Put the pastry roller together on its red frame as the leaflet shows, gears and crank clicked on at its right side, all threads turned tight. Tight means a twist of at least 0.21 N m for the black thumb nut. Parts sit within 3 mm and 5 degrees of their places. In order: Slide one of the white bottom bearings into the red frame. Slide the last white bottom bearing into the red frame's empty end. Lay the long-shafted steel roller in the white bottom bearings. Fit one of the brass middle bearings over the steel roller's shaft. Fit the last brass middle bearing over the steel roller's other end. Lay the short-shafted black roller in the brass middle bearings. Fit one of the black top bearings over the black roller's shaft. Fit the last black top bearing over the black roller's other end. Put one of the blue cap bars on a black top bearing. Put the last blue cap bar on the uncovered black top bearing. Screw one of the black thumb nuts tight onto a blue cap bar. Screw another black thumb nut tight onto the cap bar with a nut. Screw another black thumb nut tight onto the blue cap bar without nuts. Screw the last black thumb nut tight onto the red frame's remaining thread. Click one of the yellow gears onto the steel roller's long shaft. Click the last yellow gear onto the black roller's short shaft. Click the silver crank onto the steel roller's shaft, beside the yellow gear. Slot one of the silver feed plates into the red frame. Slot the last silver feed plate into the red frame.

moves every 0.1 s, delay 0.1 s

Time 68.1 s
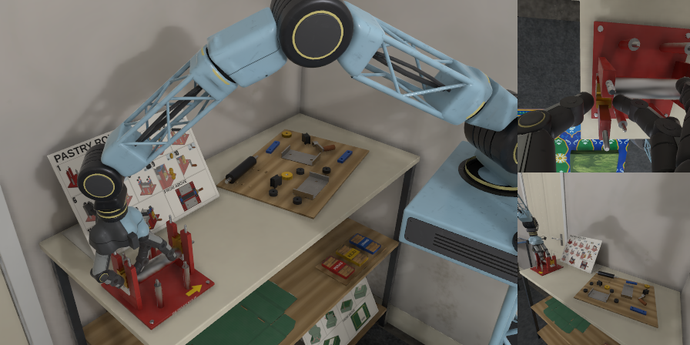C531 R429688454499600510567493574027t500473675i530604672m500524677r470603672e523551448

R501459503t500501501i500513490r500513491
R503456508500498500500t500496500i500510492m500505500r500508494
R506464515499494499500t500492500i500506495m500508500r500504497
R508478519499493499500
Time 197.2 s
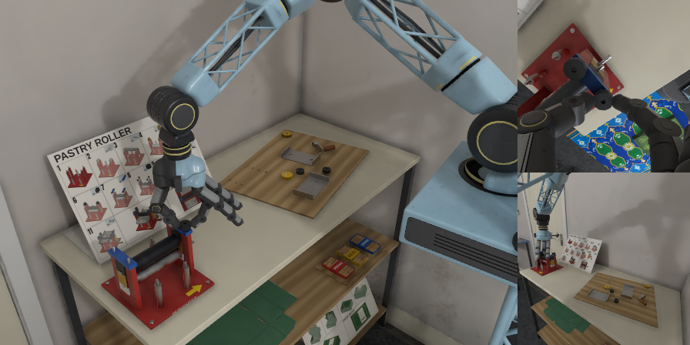C531 R459672481501600500600499507021t500476675i530622660m500520677r470620660e543545533

R500500500500534500500i500492506r500492506
R500500500500542500500t500516494i500493505r500492505e501486485
R500501500500546500500r500492505
R501501500500548500500r500492505
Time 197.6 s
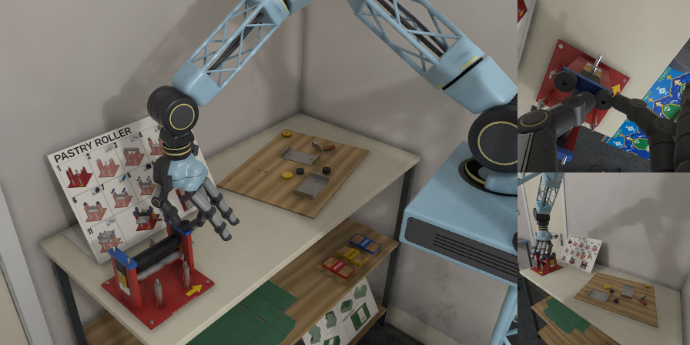C531 R459672481500600500593500463020t500477675i530608670m500520677r470611667e543541528

R501500500500548500500i500501499r500492505
R500501500500548500500m500475489r500492505
R501501500500548500500r500492504
R501501500500549499500
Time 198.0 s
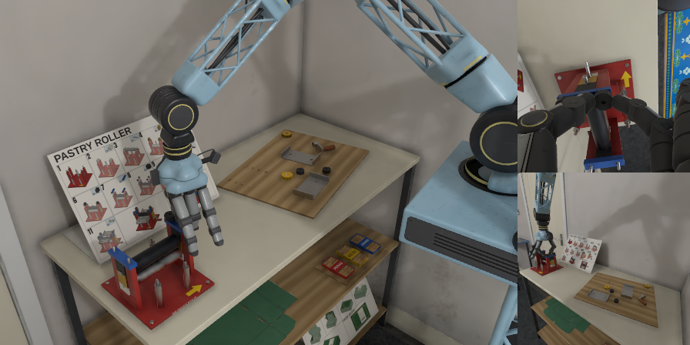C531 R459672480500600500547500412020t500477675i530604673m500520677r470601673e543534519

R501501500500550499500
R501501500500550500500
R501500500501550500500
R501501500501550500500
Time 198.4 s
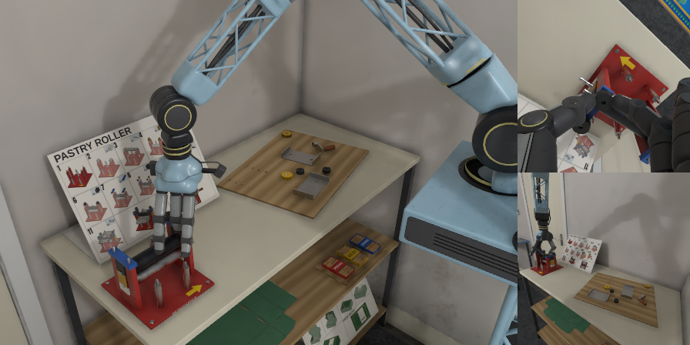C531 R459672480500600500476500403020t500477675i530603674m500520677r470596676e543530509

R501501500500550499500
R501501500500550500500e502493480
R501501500500551500500
R501500500500551500500
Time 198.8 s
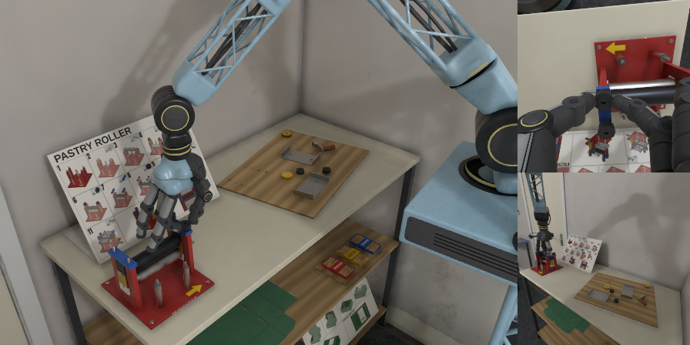C531 R458672480500600500417500444020t500477675i530603674m500520677r470596676e542526499

R501501500500552499500
R501501500500552499500
R501501500500552500500
R502501500501552500500
